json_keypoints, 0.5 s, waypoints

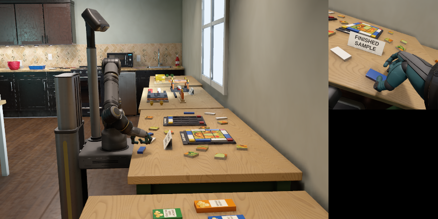R 209 -211 33, 9 49 -87, 98 -18 0, 18, tips 14 18 91, 14 61 92, 5 36 63. Base. Camera 256 -1680 476, 4 98 -19, 100 -4 -1
{"arm": {"points": [198.2, -269.0, 137.7, 190.4, -207.2, 33.4, 228.2, -214.1, 33.5], "thumb": [13.6, 17.6, 90.7], "index": [14.0, 61.1, 91.9], "middle": [5.5, 36.2, 62.5]}, "base": [0.0, 0.0, 0.000]}

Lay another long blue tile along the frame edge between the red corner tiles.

{"arm": {"points": [195.8, -266.5, 105.9, 188.0, -203.9, 2.0, 226.0, -210.8, 2.2], "thumb": [13.5, 17.7, 90.7], "index": [13.2, 60.8, 91.9], "middle": [5.5, 36.2, 61.8]}}
